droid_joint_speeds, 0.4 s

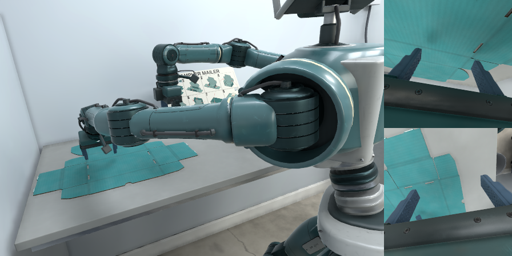R joints 102 7 -90 81 100 -94 18, 460 33 172, 3 -1 -100, -83 55 -3, 110. L joints 85 16 -95 40 99 -49 -13, 729 128 47, 47 -31 -83, 55 83 -1, 90. Torso joints 363. Base. Camera -53 646 421, 54 -77 -33, -83 -56 -7

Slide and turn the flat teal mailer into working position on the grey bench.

[-0.16, -0.16, -0.08, -0.21, -0.14, 0.12, -0.06, 0.40, 0.00, 0.00, 0.00, 0.01, 0.00, 0.00, 0.01, 0.18, 0.000, 0.000, 0.000, 0.000]
